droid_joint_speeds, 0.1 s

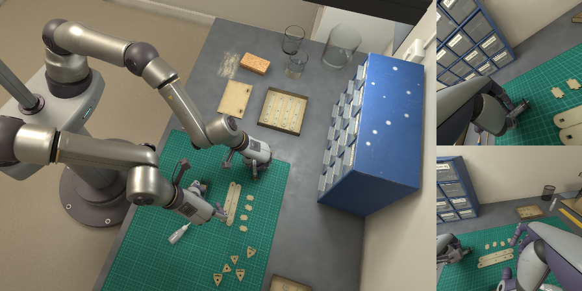R joints -18 55 70 -27 27 67, 710 -17 145, -2 56 -83, 91 -32 -24, 20, tips 17 22 116, 26 81 114, 6 36 98, -11 31 88. L joints -8 71 57 -68 38 77, 775 183 22, 0 0 -100, -91 -40 0, 12, tips 16 -38 137, 24 -67 138, 5 -66 138, -11 -28 71. Camera 843 -230 1010, -20 39 -90, 88 47 1

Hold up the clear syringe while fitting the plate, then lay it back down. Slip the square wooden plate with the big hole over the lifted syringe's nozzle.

[0.00, 0.00, 0.00, 0.00, 0.00, 0.00, 0.81, 0.000, 0.000, 0.000, 0.000, 0.000, 0.000, 0.000, 0.000, 0.000, 0.000, 0.000, 0.000, 0.00, 0.00, 0.00, 0.00, 0.00, 0.00, 0.89, 0.000, 0.031, 0.005, 0.000, -0.015, 0.005, 0.000, -0.020, 0.005, 0.000, 0.000, 0.000]
